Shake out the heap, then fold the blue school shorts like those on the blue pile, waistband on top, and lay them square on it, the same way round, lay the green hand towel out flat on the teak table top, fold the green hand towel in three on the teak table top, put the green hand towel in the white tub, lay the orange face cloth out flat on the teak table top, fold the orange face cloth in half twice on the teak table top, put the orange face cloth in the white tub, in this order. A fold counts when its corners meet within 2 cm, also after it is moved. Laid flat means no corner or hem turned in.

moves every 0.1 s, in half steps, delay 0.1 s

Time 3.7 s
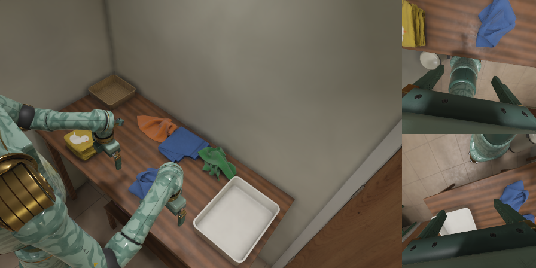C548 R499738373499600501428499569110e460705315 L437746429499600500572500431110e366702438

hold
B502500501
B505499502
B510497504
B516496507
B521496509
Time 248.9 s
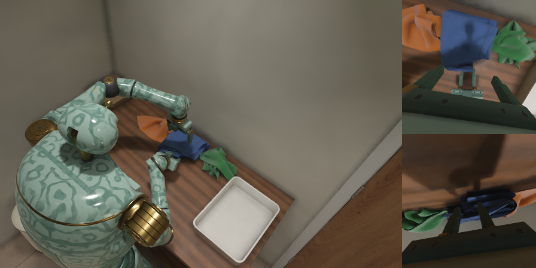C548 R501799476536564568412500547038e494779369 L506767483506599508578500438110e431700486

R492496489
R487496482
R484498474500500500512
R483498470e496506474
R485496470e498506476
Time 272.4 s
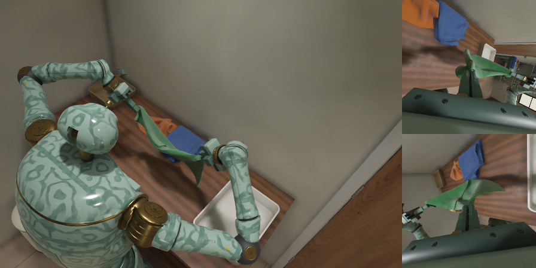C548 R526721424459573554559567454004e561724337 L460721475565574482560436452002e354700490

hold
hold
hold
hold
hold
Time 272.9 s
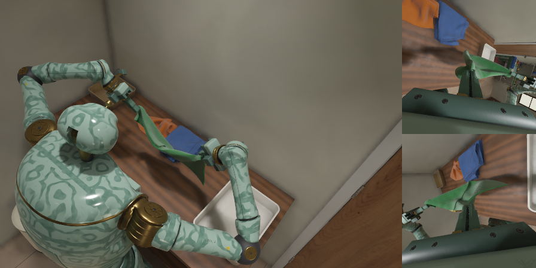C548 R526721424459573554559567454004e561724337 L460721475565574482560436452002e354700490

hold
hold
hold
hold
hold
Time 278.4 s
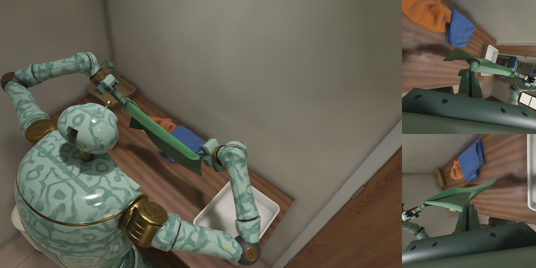C548 R525720423459573554558567454004e561724336 L445720485565574482560436453002e342702482

hold
hold
hold
hold
hold
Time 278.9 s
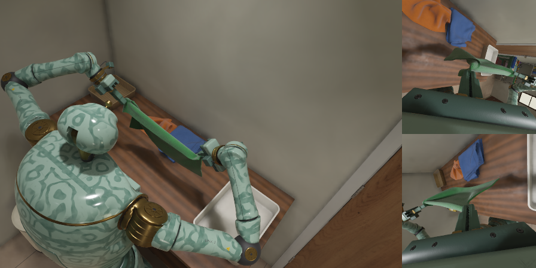C548 R525720423459573554558567454004e561724336 L445720485565574482560436453002e342702482

hold
hold
hold
hold
hold
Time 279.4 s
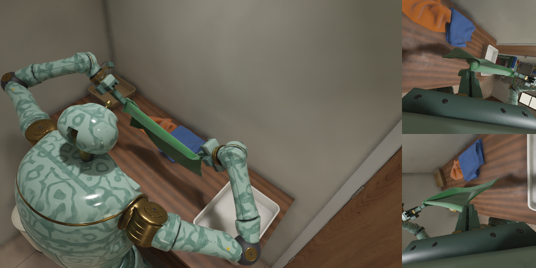C548 R525720423459573554558567454004e561724336 L445720485565574482560436453002e342702482

hold
hold
hold
hold
hold
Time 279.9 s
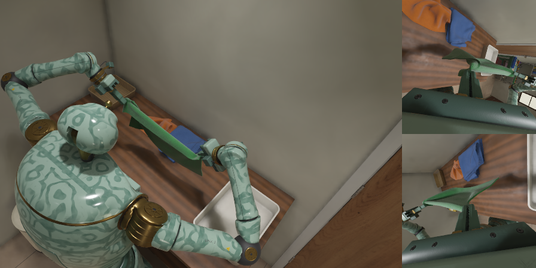C548 R525720423459573554558567454004e561724336 L445720485565574482560436453002e342702482

hold
hold
hold
hold
hold
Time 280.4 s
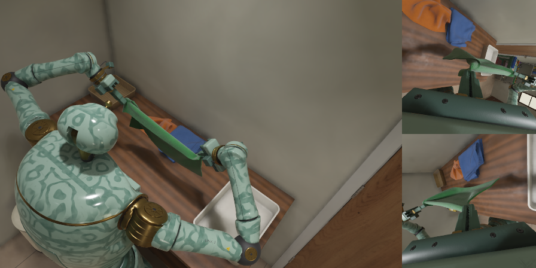C548 R525720423459573554558567454004e561724336 L445720485565574482560436453002e342702482

hold
hold
R499510506 L499510508
R498522514 L500522516500500502500
R499530520 L499530520
R499534520500500498500 L499532518500500502500
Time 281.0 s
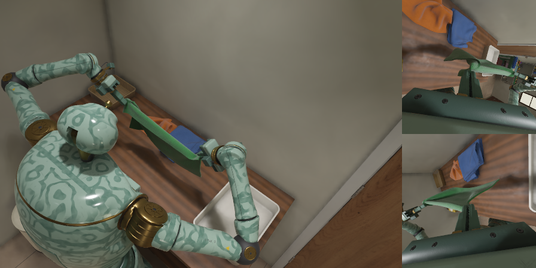C548 R525724425459573554558567454004e560727338 L445725488564574481561436453002e342702482

R499536518 L499534518498502502500
R498538516498500498500 L501538518498502502500
R498542516498500498500 L500542516500500502500
R498544514 L498544514501500504500
R498548510500500498500 L498546510
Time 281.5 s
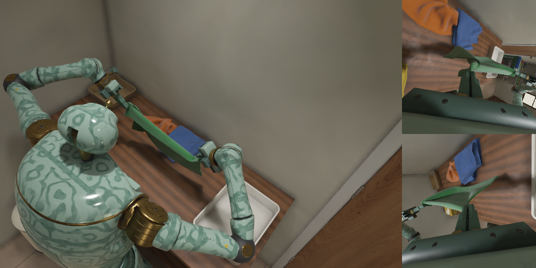C548 R524736430460575553559565453004e558733341 L445736492562576480561437452002e343705482

R499550506 L499548508501502504500
R498552502498498498500 L499552504499502504500
R498554498495498497500e485530496 L498554500499502504500
R497556496493498497500 L497556496499502504500
R495556493493498497500 L495556493499502504500
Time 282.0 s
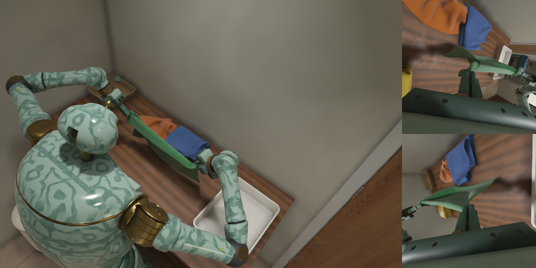C548 R524750431460577550561563452004e554741339 L445751493559578478563439451002e344708483

R489554483491496497500 L490552485497504507500
R480550473490494498500 L482548476498506510500e500502500
R475546465490494498500 L475546469498506510500e495496497
R472546462490496498500 L473546468498506510500e491504493
R472548464490496498500 L475548467498504510500e493506495
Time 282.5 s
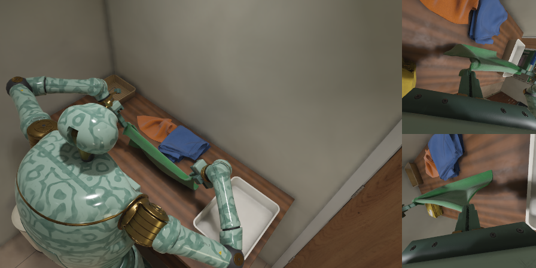C548 R519765424460582542564557449004e551745334 L440764487551582473565443449002e343709483

R475548467491496497500 L477550469499502508500e495506495
R475550467491496497500 L477548471499504508500
R475550467491498497500 L475548471499504508500
R475548465493498497500 L477548471501502508500
R477548465493498497500 L477548471501502508500
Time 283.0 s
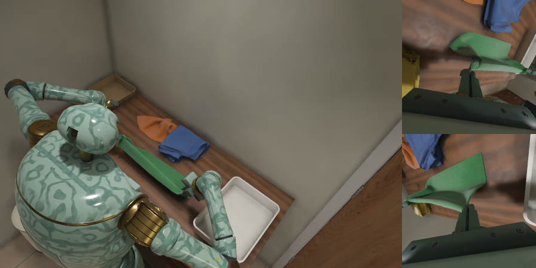C548 R511778415461585534567552447004e548749327 L434778479544585471567448447002e341711481

R475546467495498497500 L477546471501502508500
R475544469495498497500e478518477 L477544471501502506500
R475542467493498497500 L478542473501500506500
R475540467493498497500 L478540473501500506500
R477540469 L477538471501502506500
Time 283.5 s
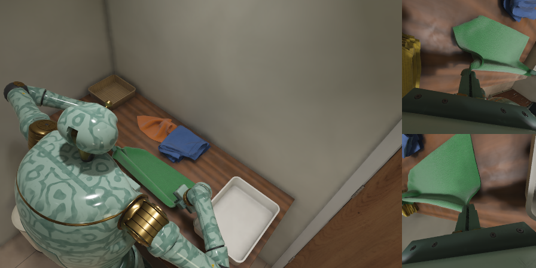C548 R505790407463588529569547446004e542752321 L428791471538588471569452446002e340714480

R477538469496500499500 L478536473501502506500
R477534469493498497500 L480534475501500506500
R479532471493498497500 L482532474501500506500
R480530473 L480530475501502506500
R480528473496500499500 L482528476
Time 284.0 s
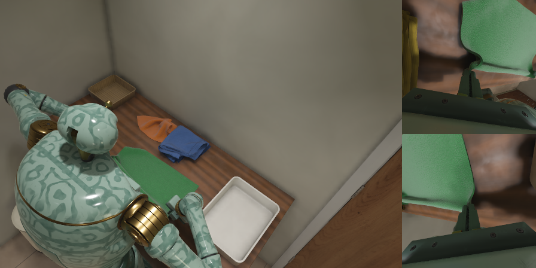C548 R499800399464590525570544444004e538754315 L422800464533590471571456445002e340716480

R480526473496498499500 L483526478501500504500
R480522477496498499500e481510483 L483522480501500506500
R482520476497500496500e481508483 L485520482
R485516480497500496500 L487516484503500504500
R492510487 L490510489
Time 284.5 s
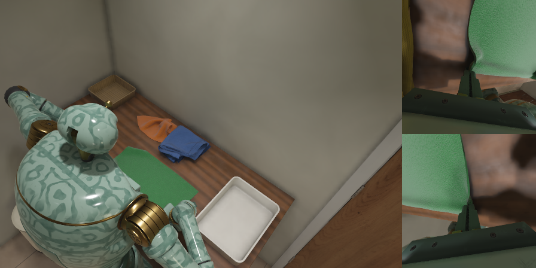C548 R493806393465591523572541444004e534756311 L418806459530591472572459444002e340718479

hold
hold
R500500498
L500498500
R500498498498498500500 L500496498498502502500
R500496500496498503500 L500492498494504503500
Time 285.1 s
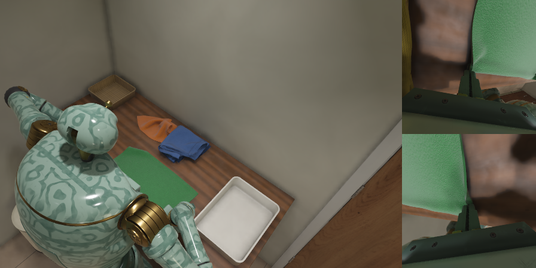C548 R493806392465591522572541444004e534755311 L417806458529591472572459444002e340718479

R500492500495498505500 L500490500495504505500
R500490500493496505500 L500490500493504507500
R500490500493496505500 L500488498491504507500
R500490500493496505500 L502486498491504507500
R500488500491494507500 L502486498491506507500
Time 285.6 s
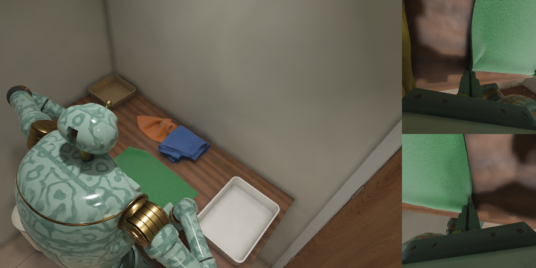C548 R493804392461591515572541444004e537755315 L418803458523590464572459444002e342718481

R500486500491494507500 L500486498491506507500
R500488498491496507500 L500484500489506508500
R500488498491496507500 L500484498489506510500
R500488500491494507500 L502486498489506510500
R500488500491494505500 L502486498491506507500
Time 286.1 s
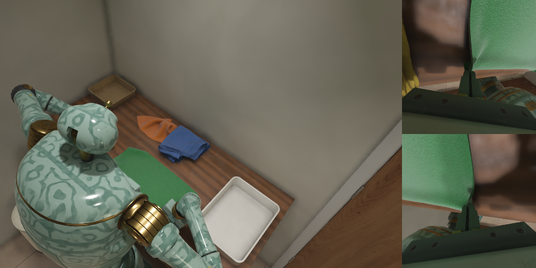C548 R493801392454588505572541444004e540754320 L418799457514588454572459444002e346718483

R500488500491496505500 L500486498491506507500
R500488500491496507500 L500486498491506507500
R500490498493496507500 L500486498491506507500
R500490498493496505500 L502488498493504507500
R500492498494496503500 L500490498493504505500
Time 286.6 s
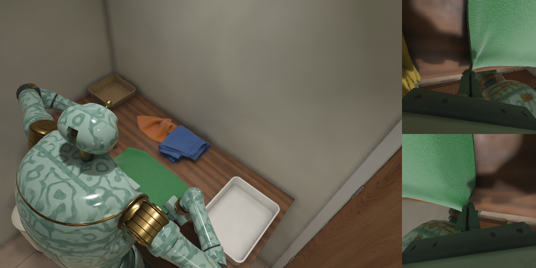C548 R493798392449586496572541443004e543754324 L418796457506584446572459443002e349718486

R500492500494498503500 L500492500495504505500
R498496500496498503500 L500494500
hold
hold
hold
hold
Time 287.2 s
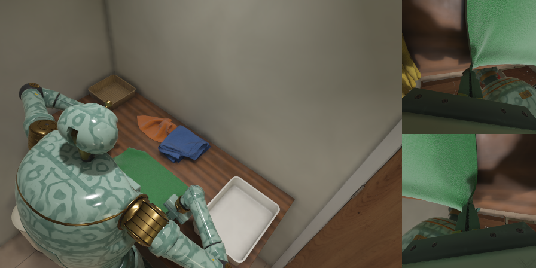C548 R493797392447585494572540444004e544753326 L418795457503583444571459443002e351719486

hold
hold
R502502500 L500506502500498500500
R502506502502502500500 L501514504502498500500
R503512504 L501520504504498497500
R502516502502502498500 L499524504504498497500
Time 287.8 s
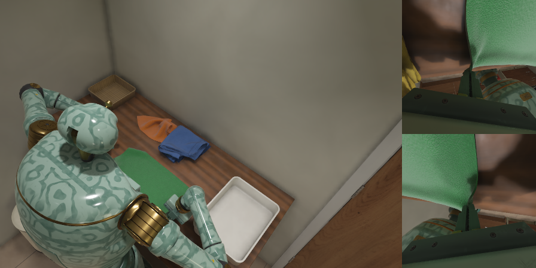C548 R494799392447585495571541443004e543754326 L418797458504584445572459443002e351719486

R502516502503502495500 L499524504504496497500
R500518500 L498526502
R500520500 L496524501
R500520498 L496524501502500500500
R499518496 L498520500e505502503
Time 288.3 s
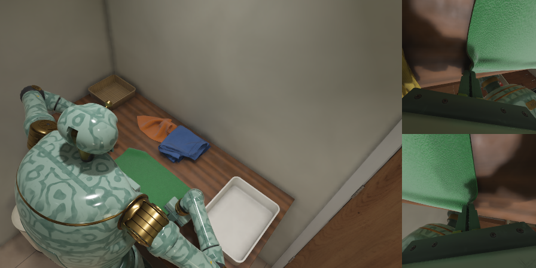C548 R494804393449586497572541443004e541756324 L418804458506584447572459444002e351722486

R500514498 L498516498e505500503
R500508500
hold
R498500498 L498500500
hold
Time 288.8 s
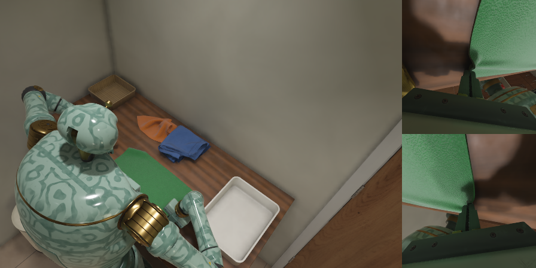C548 R494806392449586497572541443004e540757324 L417807458506585447572459444002e352722486

hold
hold
R502498498500500500511 L498498500500500500512
R504496497502500500521 L496496503502500500522
R505494495 L495492505
R507492493500500500504e501496494 L493490505500500500504
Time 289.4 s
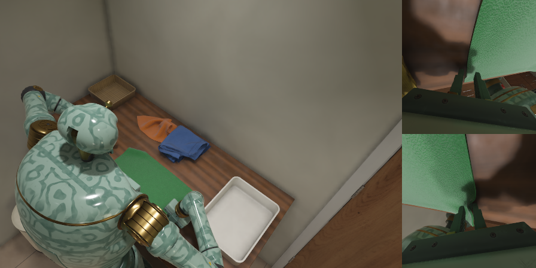C548 R494805392449586498572541444025e540756323 L417806459507585448572460443024e351721486

R511484492e505492491 L491486505
R511480490 L489480508
R507486493 L491484505
R502494498
hold
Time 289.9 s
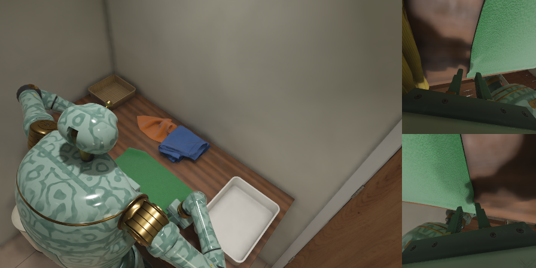C548 R496802390449586497572541443029e542754321 L415802460507585447572459443028e348719485

hold
R506488497500500498503 L502484502506502497505
R509476493499500496507 L504468501513504494512
R511470492499500494500 L504460501517506493500
R513468492497500494504 L506460501517508493508
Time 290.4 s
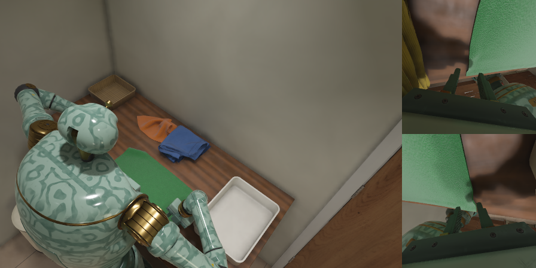C548 R498799389451587497572539443036e544751321 L415798461508588453569461440040e345717484

R511470494497500494500 L506462501517508491500
R509476495499500494500 L507466503517510491503
R503482495499502494500 L509472503515514492500
R502486500497502496503 L510478502511516492500
R500488500498500498500 L512480502509520493500
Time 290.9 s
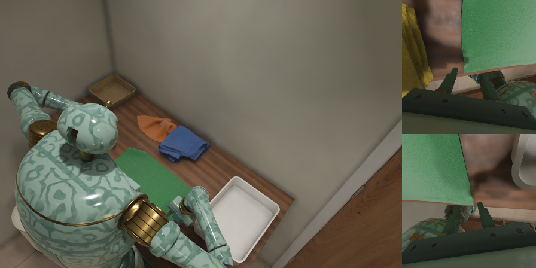C548 R500792388456589496574534442043e547747322 L417789461511593466560466427051e343714482

R500490500 L515482504509522493504
R500492498500500498500 L517482504509524493500
R498492498500500498503 L519482503509524493503
R498490500500500498500 L521482503509526493500
R498490500500500498500 L523482505511526490500
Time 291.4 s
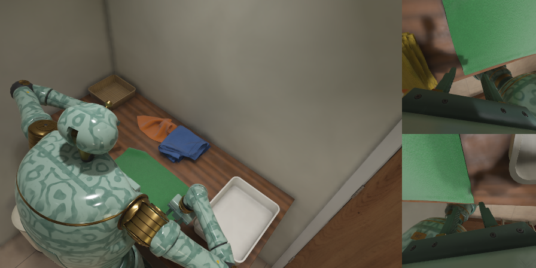C548 R500790388457590495575532442046e548746323 L422784463511595471540469413058e347714485

R498492498500500498500 L525482504511526490500
R498492498500500498504 L527482502511528490505
R500492500500500498500 L529482504511530490500
R500494500498500498500 L531484505511528490503
R498494498498500498500 L533484503511528490500
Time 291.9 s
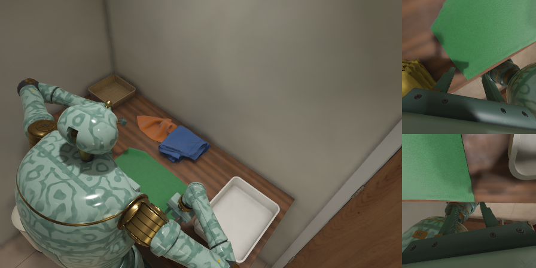C548 R500787388459591495575531441050e549745324 L429779464513597478512476404066e353714488

R496494499499500496503 L533486503511530490500e529496516
R496494499 L535486503513532490500e533492517
R498494498500500498500 L537488503513530490505e533498515
R498494498498502498500 L536488501513530490500
R498494498498502498504 L536490501512532488503
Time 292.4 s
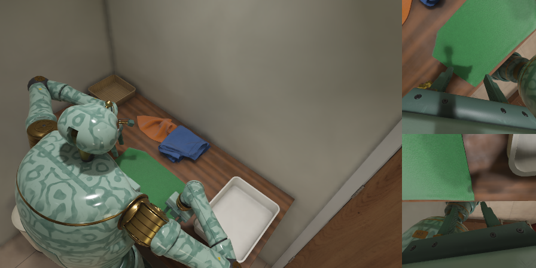C548 R499786388461592494576528441053e550744325 L439776465516597484482487402071e362713493

R498496498500500498500 L536490501512532488500
R498496498499500496500 L538492498510532488503
R498496498 L538494498512532488500
R496496499500500498504 L536496499513532490500
R496498499500500498500 L536496497513534490500
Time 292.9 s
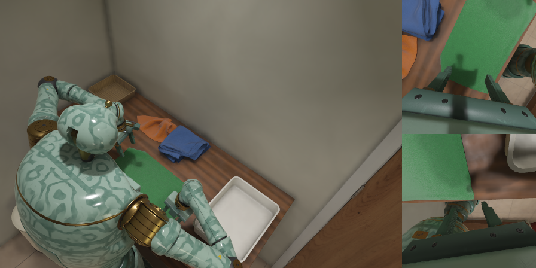C548 R499785387463593493576526440061e550744327 L450774464523597489452501412077e370715495

R498498500500500498500 L533498493513534492500
R498498500500500498500 L533498493513534494500
R498498498500500498500 L531498493512530498503
L519498495508518501500
L506500499502506500500
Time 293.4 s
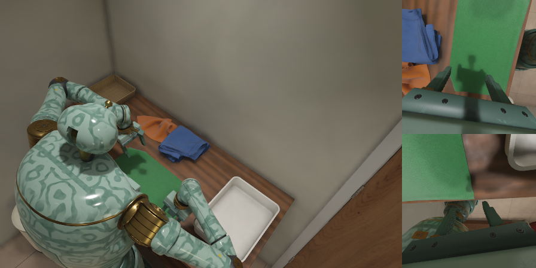C548 R498785387465593493576524440061e551744328 L459774463524597493429513431080e380716497

hold
hold
hold
hold
hold
R498498500498500498500 L514498496506516501500
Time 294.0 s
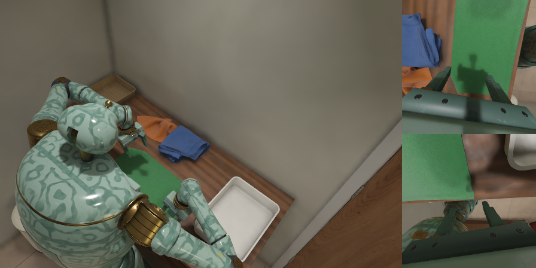C548 R498785387465593493576524440061e550744328 L459774463524597492428513432080e379717497

R498496500497500496503 L527498492512530500500
R498496500 L535498489512534500500
R498498498500500498500 L535498489512534500500
R498498498 L533498489514534500500
R498498500498500498500 L533500491514532500500
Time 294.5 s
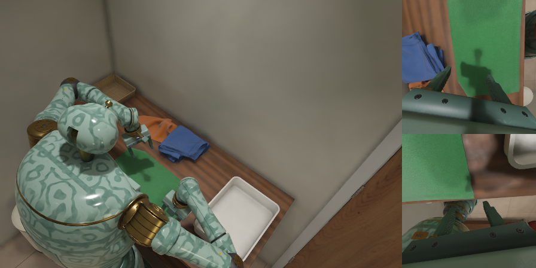C548 R497784387467594491577521440064e551744330 L467773461522597496412518456080e392717497

R498498500 L535500489512532500500
R498498500500500498503 L535500489512530500500
R496498499 L534498487512530500500
R496498499500500498500 L532498487512530500500
L532498487510530500500
